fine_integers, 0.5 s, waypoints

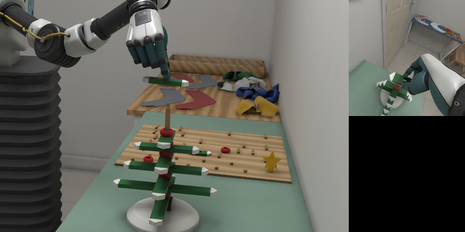R 507 -703 327, 34 -5 -94, -14 -99 0, 3, tips 15 32 124, 16 56 125, 7 45 64, -10 42 57, -22 42 51. Base. Camera 455 -1685 513, 7 96 -27, 100 -6 5
50745,-70281,32712,30614,-2203,5410,306,1504,3241,12389,1613,5633,12514,673,4460,6374,-1043,4217,5656,-2198,4176,5139,0,0,0

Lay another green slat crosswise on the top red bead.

50999,-70169,32651,30599,-2206,5366,0,1516,3868,12206,1710,5033,12280,670,4463,6367,-1062,4237,5637,-2139,4107,5163,-213,-106,-304
